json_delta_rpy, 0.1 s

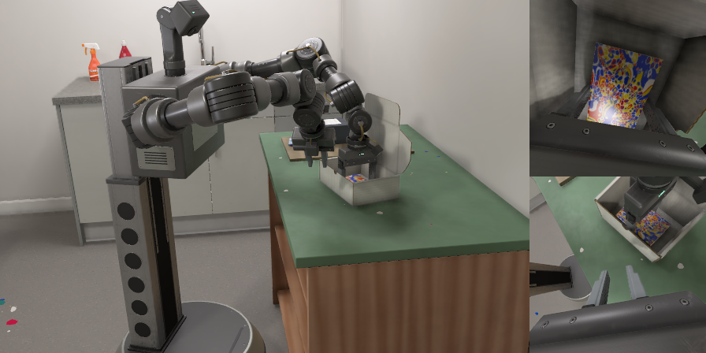R 499 -92 140, 1 52 -86, 100 0 1, 30. L 596 66 17, 0 0 -100, -83 -56 0, 89. Base. Camera 744 -1538 652, -25 90 -35, 97 25 -4

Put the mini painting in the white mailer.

{"left": {"position": {"x": 0.2, "y": -0.2, "z": -0.4}, "rotation": {"roll": 0.0, "pitch": 0.0, "yaw": 0.1}, "grip": 0.93}}
